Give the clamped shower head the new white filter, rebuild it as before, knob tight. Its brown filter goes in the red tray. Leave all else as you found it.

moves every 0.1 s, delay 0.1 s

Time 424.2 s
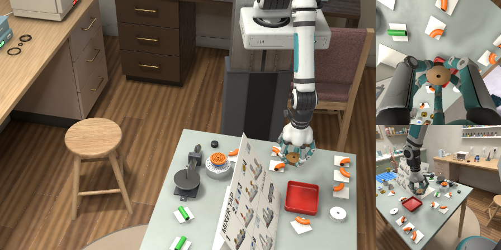C540 R595821581500600500575500433046t500471646i529491647m519526647r482525647l470490647e584681642

R516510455500509500500
R511513468499508500500
R505514483499506499500
R501509493499504499500
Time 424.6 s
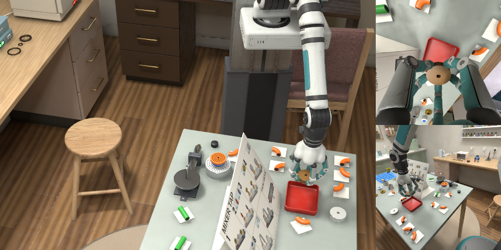C540 R601826567500600500566501425046t500471646i529491647m519526647r481525647l470490647e587692636

R499504497
R499502499500500500500
hold
R498503498
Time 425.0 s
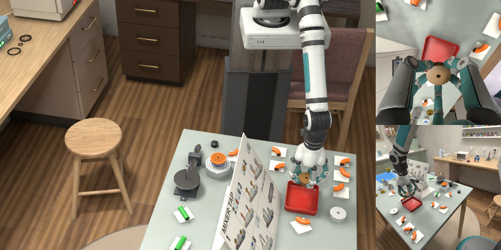C540 R601826567500600500565500424046t500471646i529491647m519526647r481525647l470490647e587692636

R497508498
R495515499
R495524499
R495530498
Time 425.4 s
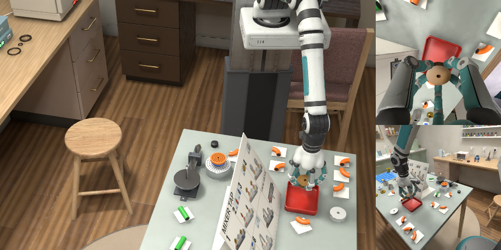C540 R600830567500600500565500424046t500471646i529491647m519526647r481525647l470490647e587694635

R497534498
R498534499i481505492r513484491l517510492
R499529499
R499523499
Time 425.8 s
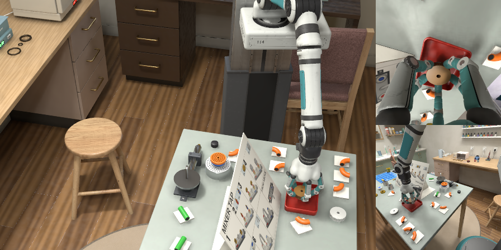C540 R599844567500600500565500424046t500471646i529491647m519526647r482525647l470490647e587704631

R499517498
R499512499t500508497i486504495m490490495r510488494l513507495
R499507499t500503499i495501499m496496499r503496499l504502499
Rt500499500i501500500m500501500r499500500l499500500
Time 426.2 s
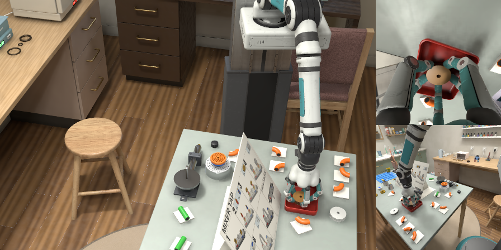C540 R599849567500600500565500424047t500470646i529491647m519526647r482525647l470490647e587709629

Rr500501500
Rt500499500m500501500r500501500
Ri501500500m500501500r500501500l499500500
Rt500497500i502499500m502502500r498502500l497499500
Rt500494499i506497499m503504499r497504499l494499499
Rt500495500i505498499m503505499
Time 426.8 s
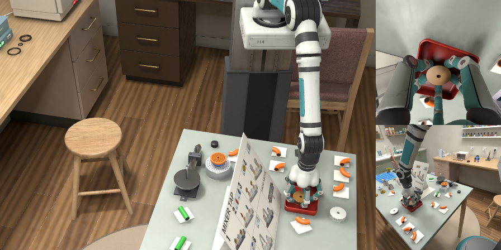C540 R599850567500600500565500424051t500468647i531491647m520527647r480528647l469490647e587709629

Ri503499499m504506500r499502499l493498500
hold
Rm505507501l494496501
hold
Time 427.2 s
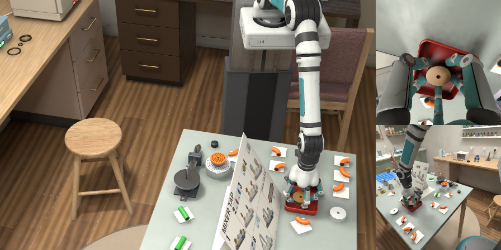C540 R599849567500600500566500424057t500463647i535489646m521528645r478530646l466491645e587709629

Rm505507502l494495502
Rm505507502l494495502
R499503499m505507502
R499499499
